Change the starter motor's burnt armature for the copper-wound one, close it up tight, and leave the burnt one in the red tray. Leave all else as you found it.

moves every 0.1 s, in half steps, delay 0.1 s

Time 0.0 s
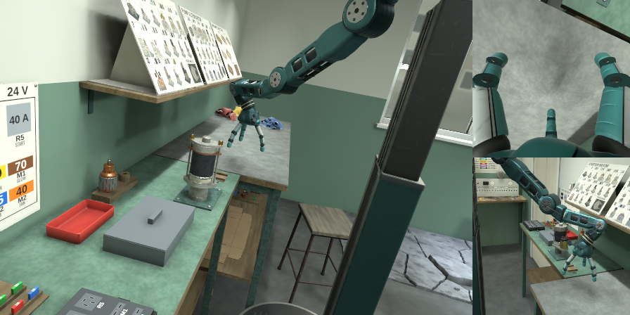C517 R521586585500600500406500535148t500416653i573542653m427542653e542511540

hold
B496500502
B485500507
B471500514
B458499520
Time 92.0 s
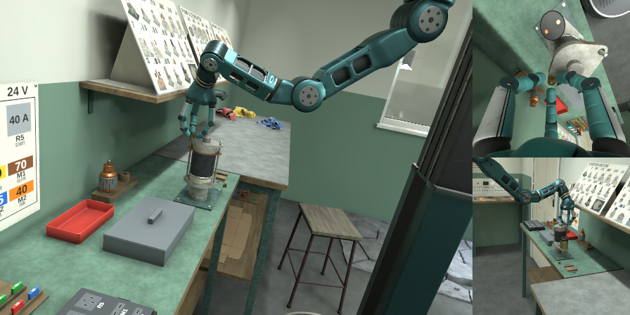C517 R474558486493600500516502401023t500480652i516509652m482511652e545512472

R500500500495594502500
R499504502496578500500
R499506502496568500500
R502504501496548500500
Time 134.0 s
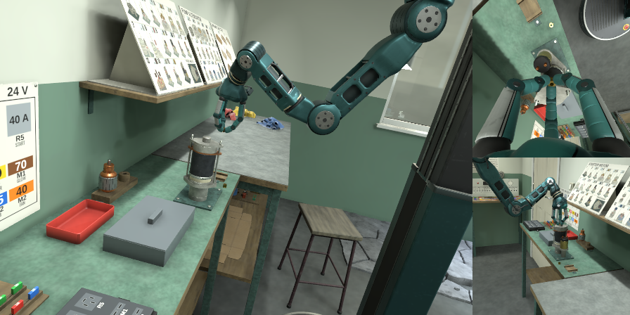C517 R498553498494600504534506406007t500489651i511506652m490506651e564528477

R581532530501546498500
R572542524501546498500
R563554521499546497500
R551566522496540498500t500515492i479487486m520489487
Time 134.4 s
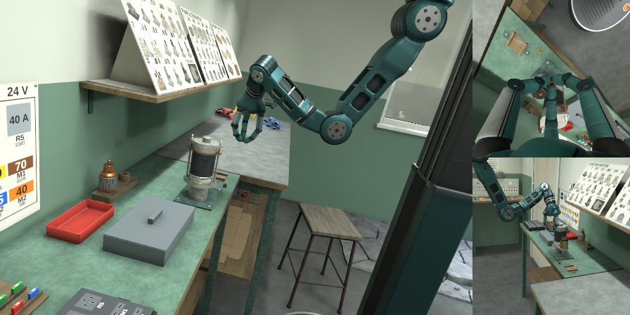C517 R515561504495600506501506400007t500489651i511506652m490506651e575534479

R543568527496530500500t500514492i480488486m519489487
R529552523496518500500i480488486
R520534515497508501500i480487486
R508518506
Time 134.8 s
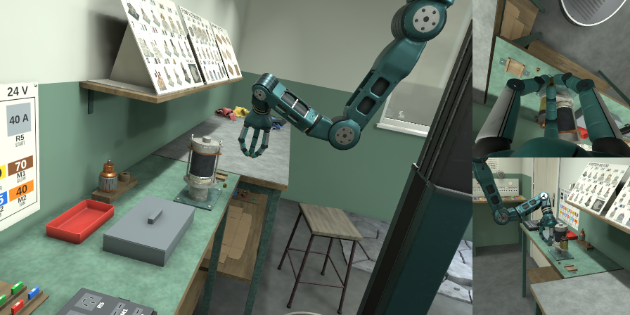C517 R523574509496600503481502402007t500489651i511506652m490506652e584537480

R502506501500500500500
hold
hold
R500498500
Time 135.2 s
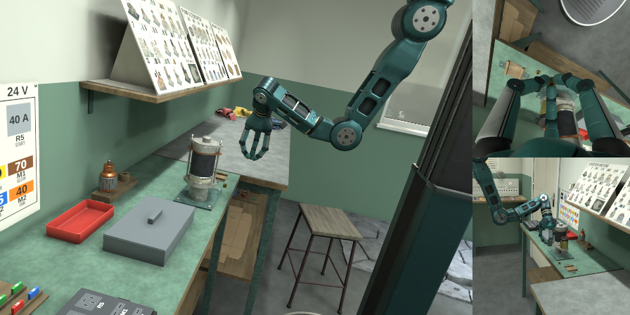C517 R524575509496600503481502402007t500489651i511506652m490506652e585537480

R500488500e498488499
R500474500e498474499
R500468500e500466500
R500474500e500472500
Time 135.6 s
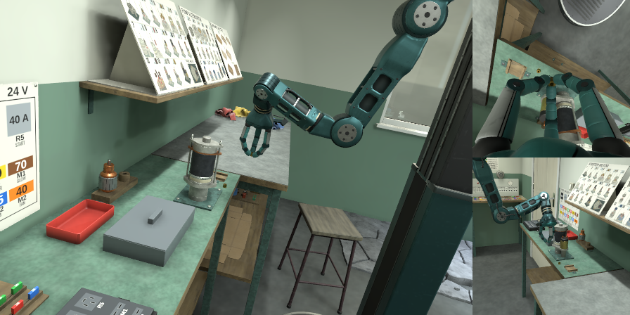C517 R524570509496600503481502402007t500489651i511506652m490506652e585533480

hold
hold
hold
hold
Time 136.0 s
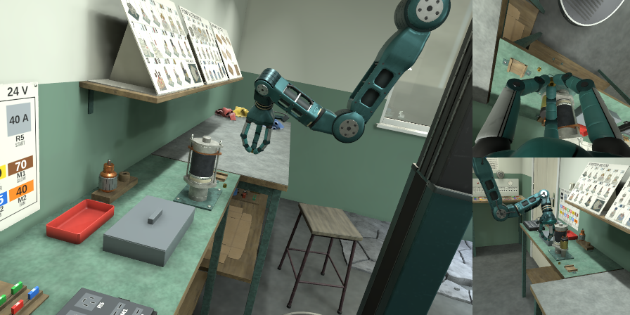C517 R524569509496600503481502402007t500489651i511506652m490506652e585531480

hold
B501500503
B503500513
B506500526
R498500499 B509500539
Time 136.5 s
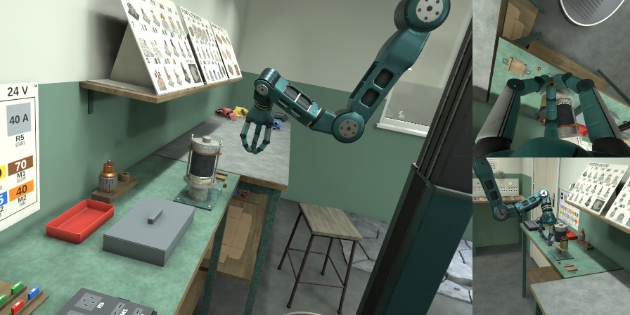C517 R523569508496600503483502402007t500489651i511506652m490506652e584531480

B511501550
R497500497 B513501560
B515501567
B517501573
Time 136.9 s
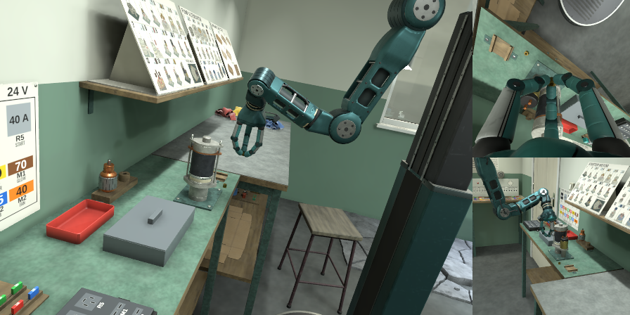C517 R514569494496600502497502400007t500489651i511506652m490506652e579531474

B518501577
B518501578
B518501577
B517501574
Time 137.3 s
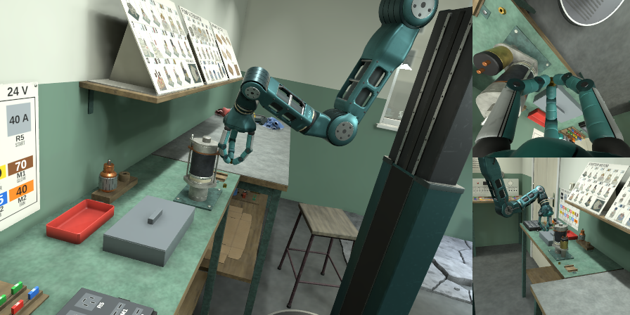C517 R503569465495600501522502402007t500489651i511506652m490506652e570531461

B516501569
B514501561
B511501551
B509501539
